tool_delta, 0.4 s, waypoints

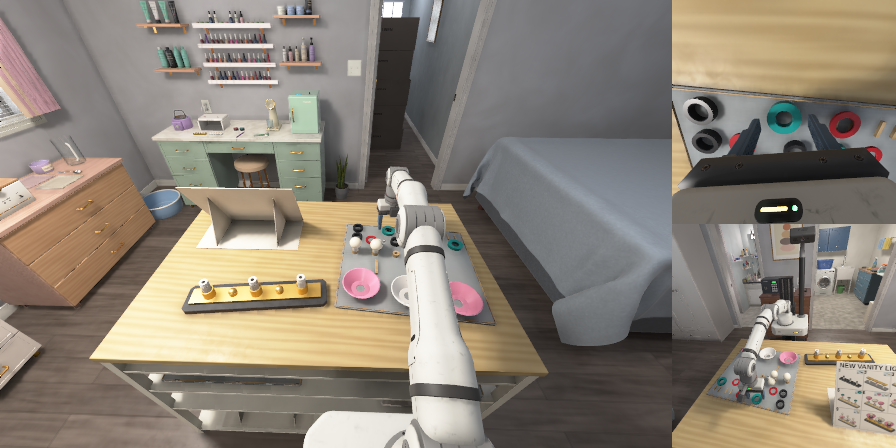R 219 653 792, 0 100 -1, 100 0 6, 68. Base. Camera 1514, 0 63 78, 100 0 0

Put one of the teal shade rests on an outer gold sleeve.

R500500515 B500500500
